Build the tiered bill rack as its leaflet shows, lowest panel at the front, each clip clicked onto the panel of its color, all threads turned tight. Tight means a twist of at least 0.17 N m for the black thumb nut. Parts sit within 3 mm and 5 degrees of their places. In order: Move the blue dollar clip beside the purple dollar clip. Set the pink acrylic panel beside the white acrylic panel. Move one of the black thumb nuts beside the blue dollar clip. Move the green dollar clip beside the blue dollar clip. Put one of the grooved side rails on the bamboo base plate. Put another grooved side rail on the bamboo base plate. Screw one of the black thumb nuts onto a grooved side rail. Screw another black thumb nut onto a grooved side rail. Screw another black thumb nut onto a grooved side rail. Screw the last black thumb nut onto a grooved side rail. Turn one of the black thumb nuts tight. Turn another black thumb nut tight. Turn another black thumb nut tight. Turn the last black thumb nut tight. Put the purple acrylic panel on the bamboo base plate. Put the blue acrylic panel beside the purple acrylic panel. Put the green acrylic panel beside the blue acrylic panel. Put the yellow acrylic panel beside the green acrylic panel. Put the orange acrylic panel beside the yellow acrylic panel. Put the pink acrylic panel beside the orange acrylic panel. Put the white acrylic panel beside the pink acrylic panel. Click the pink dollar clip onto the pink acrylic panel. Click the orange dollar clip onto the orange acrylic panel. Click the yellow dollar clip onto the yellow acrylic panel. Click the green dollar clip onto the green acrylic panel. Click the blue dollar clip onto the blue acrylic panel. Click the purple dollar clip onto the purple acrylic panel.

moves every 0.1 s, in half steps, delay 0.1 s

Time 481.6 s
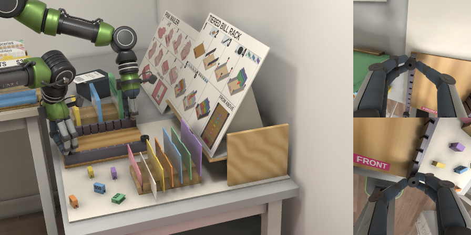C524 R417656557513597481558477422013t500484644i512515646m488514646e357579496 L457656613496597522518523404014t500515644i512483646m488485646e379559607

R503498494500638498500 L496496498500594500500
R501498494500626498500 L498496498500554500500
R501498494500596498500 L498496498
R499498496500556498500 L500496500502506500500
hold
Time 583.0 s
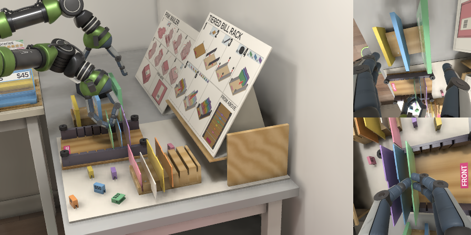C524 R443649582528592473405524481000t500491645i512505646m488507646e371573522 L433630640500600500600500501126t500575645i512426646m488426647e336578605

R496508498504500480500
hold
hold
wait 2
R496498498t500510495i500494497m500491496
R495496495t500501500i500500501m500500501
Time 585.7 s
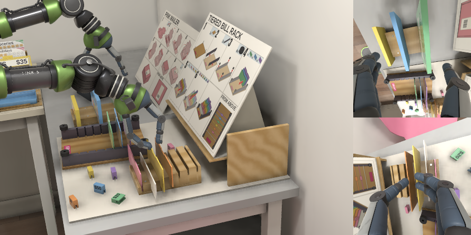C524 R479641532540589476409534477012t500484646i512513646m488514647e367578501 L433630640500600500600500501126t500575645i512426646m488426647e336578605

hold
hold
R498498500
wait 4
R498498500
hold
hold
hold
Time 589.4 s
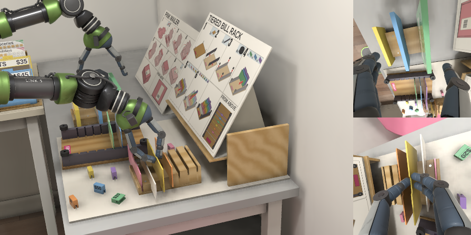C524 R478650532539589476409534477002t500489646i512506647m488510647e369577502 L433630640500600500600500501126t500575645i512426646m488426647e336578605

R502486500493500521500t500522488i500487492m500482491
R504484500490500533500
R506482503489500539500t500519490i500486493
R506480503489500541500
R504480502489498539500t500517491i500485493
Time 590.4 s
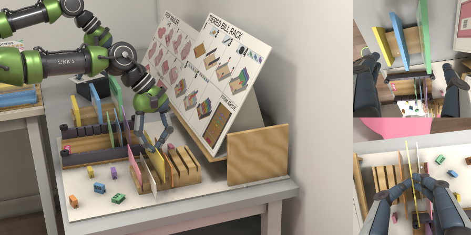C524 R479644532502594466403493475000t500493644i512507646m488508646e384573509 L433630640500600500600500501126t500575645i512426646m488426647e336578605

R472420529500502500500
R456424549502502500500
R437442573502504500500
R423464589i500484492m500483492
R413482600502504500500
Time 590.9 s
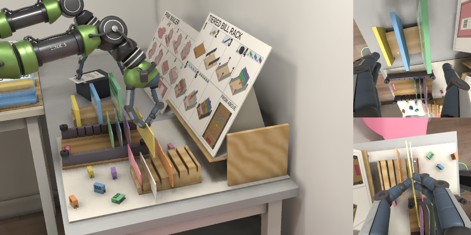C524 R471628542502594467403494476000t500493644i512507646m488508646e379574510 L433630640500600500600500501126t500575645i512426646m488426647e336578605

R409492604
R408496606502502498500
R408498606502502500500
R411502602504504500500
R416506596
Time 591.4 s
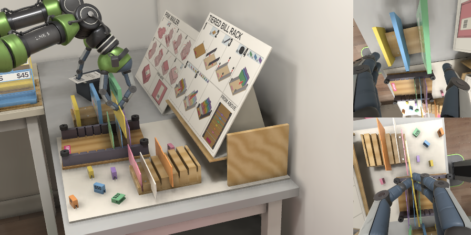C524 R451626565502595468403495478000t500493644i512507646m488508646e374574516 L433630640500600500600500501126t500575645i512426646m488426647e336578605

R428522580504504500500
R444538562
R465552538
R481560520
R491554505502500500500t500516492i500483491
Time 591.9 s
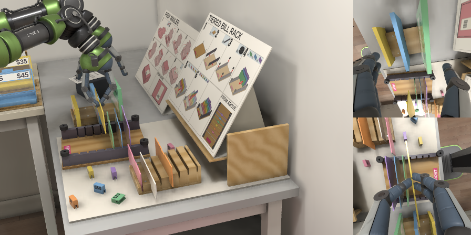C524 R438634580501595469402495480000t500493644i512507646m488508646e373573522 L433630640500600500600500501126t500575645i512426646m488426647e336578605

R496542500
R498524498
R498514498
hold
hold
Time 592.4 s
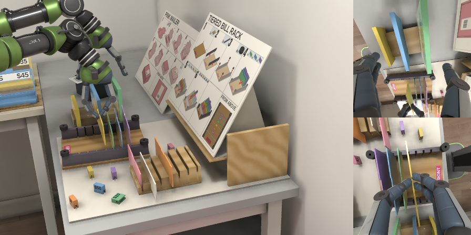C524 R438641581501595469402495480000t500493644i512507646m488508646e373573523 L433630640500600500600500501126t500575645i512426646m488426647e336578605

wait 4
R500498496
hold
hold
Rt500515493
hold
hold
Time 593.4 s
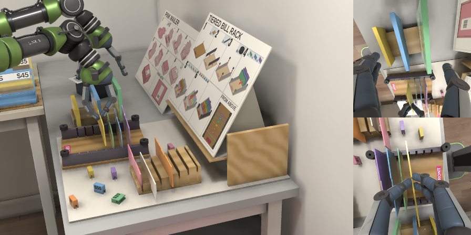C524 R438641580501595470402495480000t500493644i512507646m488508646e373573522 L433630640500600500600500501126t500575645i512426646m488426647e336578605

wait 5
R498500500500502500500
R500502500500506500500
R502504500498508500500
R502506498498508502500
R500506498
R500506498500504500500
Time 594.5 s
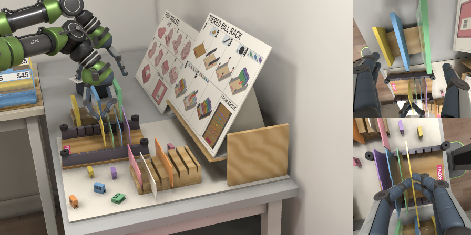C524 R438642581500595468401494484000t500493644i512507646m488508646e375572525 L433630640500600500600500501126t500575645i512426646m488426647e336578605

R498506498
R498506498
R498506498t500515493i500482490m500482491
R498506498
R499504496
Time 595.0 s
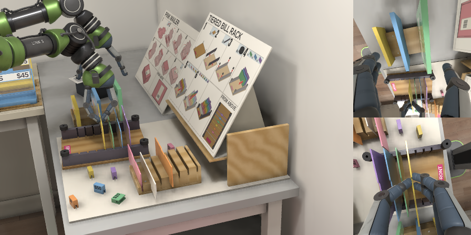C524 R439644581499595468401494485000t500493644i512507646m488508646e375571525 L433630640500600500600500501126t500575645i512426646m488426647e336578605

R499504494
hold
R500502496
R500502498498500500500
R498504500496500500500
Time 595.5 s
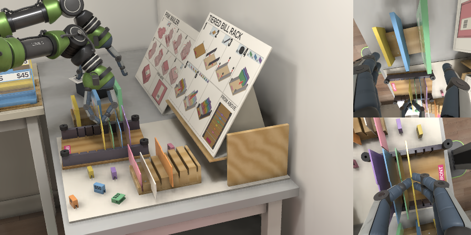C524 R439645580499595468401494485000t500493644i512506646m488507646e375571525 L433630640500600500600500501126t500575645i512426646m488426647e336578605

R498506502494500499500
R498506502
R498506502496500500500
hold
R498502500
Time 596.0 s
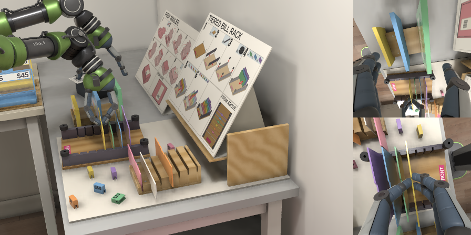C524 R439647581500594465401494485000t500493644i512506646m488507646e376570527 L433630640500600500600500501126t500575645i512426646m488426647e336578605

hold
hold
hold
R498502498501500494500
R496506498501500488500
R494510497505500478500
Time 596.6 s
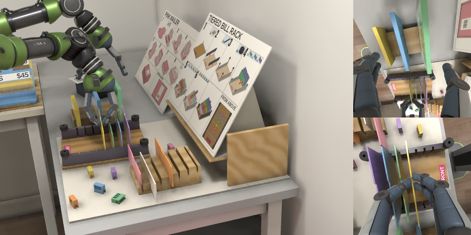C524 R439647581501594465401496486000t500493644i512506646m488507646e375570527 L433630640500600500600500501126t500575645i512426646m488426647e336578605

R494512497508500469500
R492514497509500461500
R493516495509500459500
R492516497509500461500
R494514497508498465500i500484492
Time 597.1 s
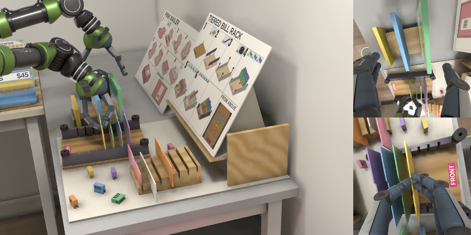C524 R438650581521593469403518486000t500492645i512505645m488508646e370573523 L433630640500600500600500501126t500575645i512426646m488426647e336578605

R496510498505500474500
R496506498504500482500
hold
Ri500486492m500481490
hold
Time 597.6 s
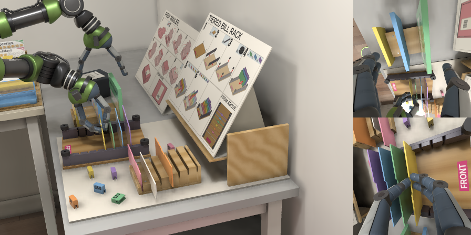C524 R438652581538588474408536487000t500491645i512504645m488508646e367574521 L433630640500600500600500501126t500575645i512426646m488426647e336578605

hold
Rt500509496i500493497m500491496
R496496498t500501500i500500501m500500501
R494490497t500499500i500502500m500502500
R496478498t500498500i500503500m500503500
R499456496t500497499i500504499m500504499
R503436492500500500500t500497499i500504500m500504500
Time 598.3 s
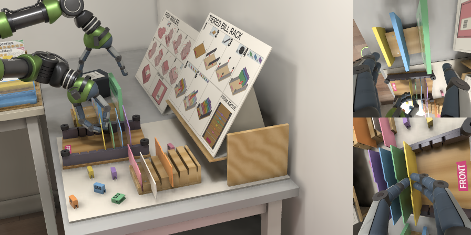C524 R437651580538588473408536487003t500488646i512505645m488509646e366574520 L433630640500600500600500501126t500575645i512426646m488426647e336578605

R517426480500498502500i500505500
R535432462497498506500i500505501
R562450441497496512500m500501500
R580474423494496515500i500503501m500501500
R596492411496494518500i500502501
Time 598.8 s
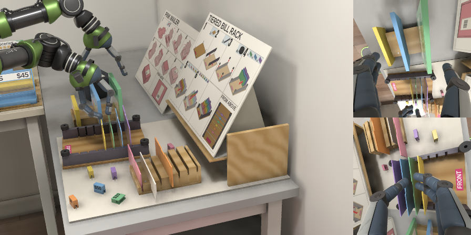C524 R444637573534590473406531485011t500485645i512512646m488513646e366576512 L433630640500600500600500501126t500575645i512426646m488426647e336578605

R600504403494494519500
R605506400496492520500
R605508398494492519500
R603508400496492518500
R600508403494494517500
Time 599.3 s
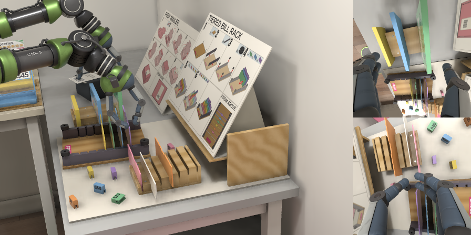C524 R467638553522593470404516479012t500485645i512513646m488514646e374576510 L433630640500600500600500501126t500575645i512426646m488426647e336578605

R587510414496494516500
R573512428496494514500
R548514452497496510500
R530514469
R512512485
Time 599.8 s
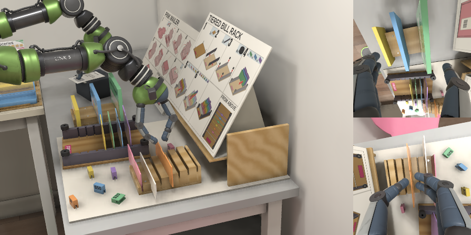C524 R483641537513594468403505475012t500485645i512513646m488514646e384573510 L433630640500600500600500501126t500575645i512426646m488426647e336578605

hold
R498502500
hold
hold
R498500500
hold
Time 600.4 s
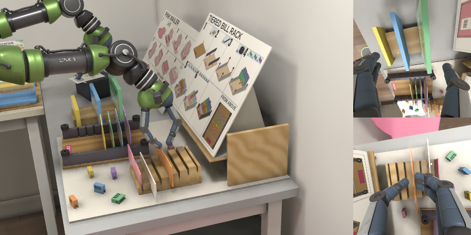C524 R485643536512594468403504475012t500485645i512513646m488514646e385572510 L433630640500600500600500501126t500575645i512426646m488426647e336578605

hold
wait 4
R498502498500500504500
R498506498499500508500
R500514498497500512500
R500520498496502514500
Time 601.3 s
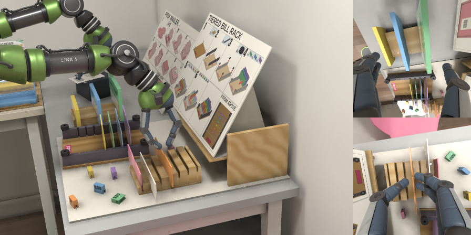C524 R484644535509594467403500475012t500485645i512513646m488514646e387571511 L433630640500600500600500501126t500575645i512426646m488426647e336578605

R500520498496502514500
R498520498
R498520498499500506500
R496520498
R498516498
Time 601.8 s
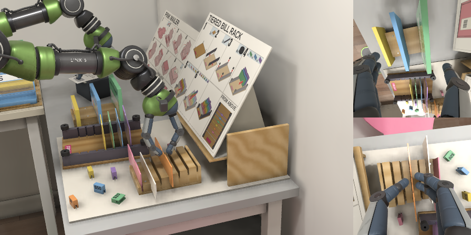C524 R484649535502594465403493475012t500485645i512513646m488514646e392569513 L433630640500600500600500501126t500575645i512426646m488426647e336578605

R498512500
hold
hold
hold
R498498498t500504500i500496500m500496500
hold
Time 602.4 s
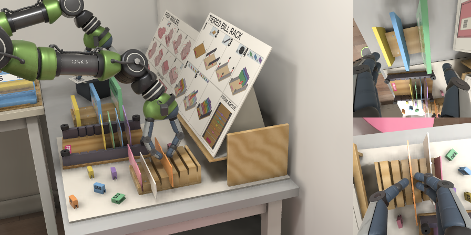C524 R484651535502594465403493475012t500485645i512513646m488514646e393568513 L433630640500600500600500501126t500575645i512426646m488426647e335578605

Rt500505500i500496500m500496500
Rt500505500i500495500m500495500
Rt500505500m500495500
Rt500505500i500495500m500495500
Rt500503499i500497499m500498499
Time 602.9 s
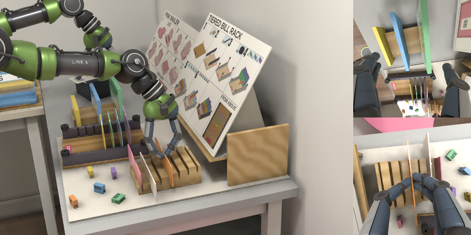C524 R484651535502594465403493475000t500491646i512508647m488508647e393568513 L433630640500600500600500501126t500575645i512426646m488426647e336578605

Rt500511494i500492496m500492496
Rt500518489i500486492m500486492
Rt500520488i500485492m500485492
Ri500484492m500484492
R498490500t500518490
R496478500
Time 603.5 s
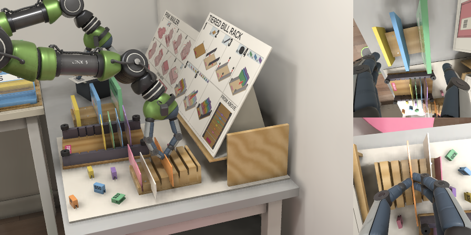C524 R484651535502594465403493475000t500493644i512507646m488507646e393568513 L433630640500600500600500501126t500575645i512426646m488426647e336578605

R491454505
R485434510
R469414524500502500500
R449410540502502502500
R426420559502502502500
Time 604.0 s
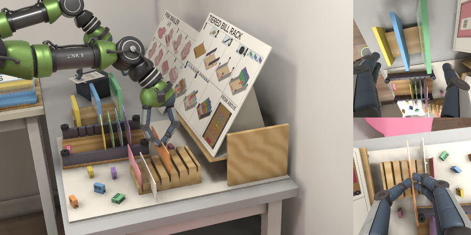C524 R481639538502594466403493476000t500493644i512507646m488507646e387571512 L433630640500600500600500501126t500575645i512426646m488426647e335578605

R408440575501502504500
R395464586
R390480593502504502500
R383494597502504502500
R383498597502504502500
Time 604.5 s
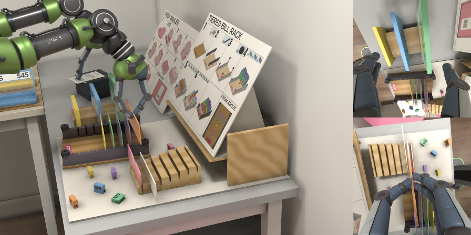C524 R460628556500594467403492477000t500493644i512507646m488507646e377574514 L433630640500600500600500501126t500575645i512426646m488426647e336578605

R386502595501504504500
R390506589
R408520577501504504500
R426536559
R453552537502502502500
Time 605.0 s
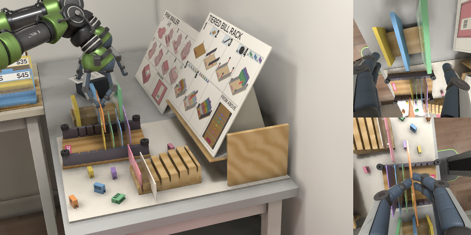C524 R439630574498594467403491479000t500493644i512507646m488507646e372574518 L433630640500600500600500501126t500575645i512426646m488426647e336578605

R474558519
R489554507
R496542501
R498528498
R498516498502500500500
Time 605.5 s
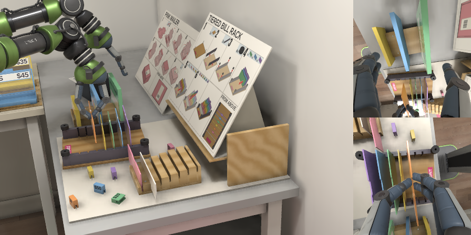C524 R433641579496595468403490480000t500493644i512507646m488507646e372573521 L433630640500600500600500501126t500575645i512426646m488426647e336578605

hold
hold
hold
hold
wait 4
R500500498502504500500
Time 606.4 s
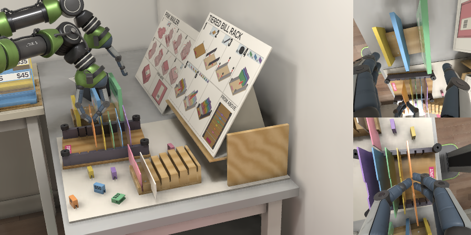C524 R433643579496595468403490480000t500493644i512507646m488507646e372573521 L433630640500600500600500501126t500575645i512426646m488426647e336578605

R502504498502506500500
R502506498
R502508500502504500500
R500508500t500517491i500483492
R500506500
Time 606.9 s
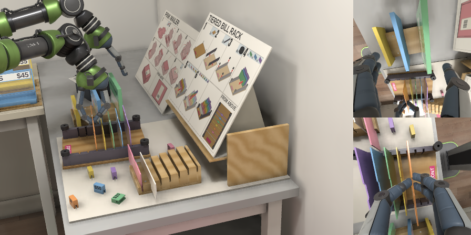C524 R433645580495595470402489483000t500493644i512507646m488507646e373573522 L433630640500600500600500501126t500575645i512426646m488426647e336578605

R498506498500500500500
R499506496
R499504494
R501502494
R501502494
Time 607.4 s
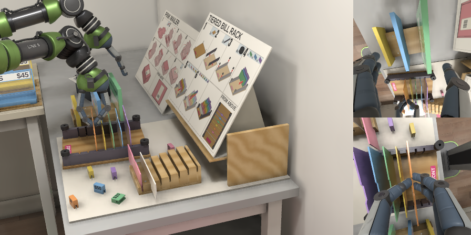C524 R433646579495595469402489483000t500493644i512507646m488507646e373573522 L433630640500600500600500501126t500575645i512426646m488426647e336578605

R499502496498500500500
R498504498
R498504500496500500500
R498506502496500500500
R498506502494500499500
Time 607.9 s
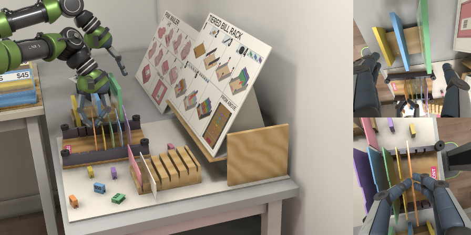C524 R433647579495595468402489483000t500493644i512507646m488507646e373572523 L433630640500600500600500501126t500575645i512426646m488426647e336578605

R498506502
hold
hold
R498500500
hold
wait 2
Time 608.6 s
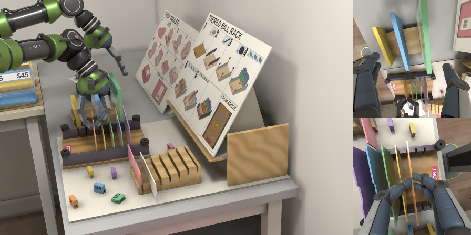C524 R433649580495594466402489484000t500493644i512507646m488507646e374571525 L433630640500600500600500501126t500575645i512426646m488426647e336578605

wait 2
R498500498501500494500
R496504498501500488500
R494510497505500476500
R494514497506500466500
R493516495509500457500
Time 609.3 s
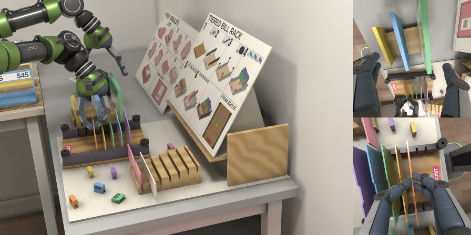C524 R433649580501594467401495484000t500493644i512507646m488507646e372572524 L433630640500600500600500501126t500575645i512426646m488426647e336578605

R492514497510500453500
R492514497509500457500
R494512497509500463500
R496510498507500473500
R496508498504500480500i500487493m500483492
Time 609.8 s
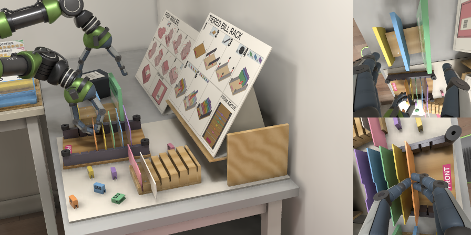C524 R432653579532591473406529485000t500491645i512505645m488507646e365575518 L433630640500600500600500501126t500575645i512426646m488426647e336578605

hold
hold
R498500498500500498500
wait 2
R497500496t500515493i500491496m500488494
R495498495t500505498i500497499m500496499
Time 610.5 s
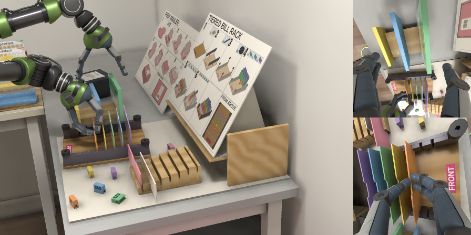C524 R432653580538589475408535485000t500490645i512504645m488507646e364575518 L433630640500600500600500501126t500575645i512426646m488426647e336578605

R495490495t500499500i500501500m500501500
R497480496t500498500i500502500m500502500
R499458496t500498499i500504500m500504500
R503440492t500497499i500504500m500504500
R513432477t500498499i500505500
